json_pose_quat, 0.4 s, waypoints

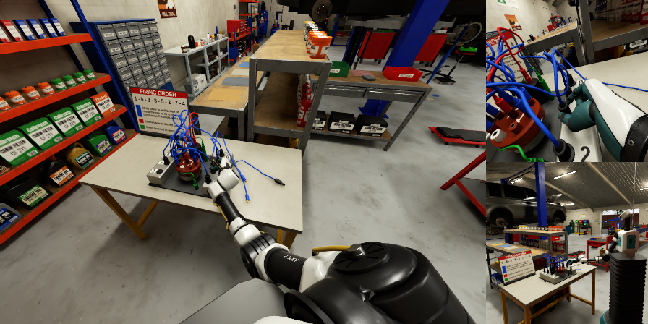R 689 -225 120, 70 41 -58, 54 -84 6, 6, tips 17 33 123, 15 63 125, 7 45 63, -11 43 56, -22 42 51. Base. Head -30 42. Camera 65 -44 725, 64 -37 -67, -50 -87 0
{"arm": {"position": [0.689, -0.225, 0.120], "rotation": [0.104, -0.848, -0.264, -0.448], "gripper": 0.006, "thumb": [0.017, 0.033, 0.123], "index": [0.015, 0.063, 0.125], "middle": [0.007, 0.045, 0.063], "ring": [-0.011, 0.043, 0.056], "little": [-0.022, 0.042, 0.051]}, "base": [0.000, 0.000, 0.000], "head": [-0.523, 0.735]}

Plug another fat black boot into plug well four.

{"arm": {"position": [0.689, -0.225, 0.117], "rotation": [0.092, -0.868, -0.276, -0.402], "gripper": 0.000, "thumb": [0.020, 0.071, 0.103], "index": [0.024, 0.023, 0.101], "little": [-0.022, 0.042, 0.050]}, "base": [0.000, 0.000, -0.001]}
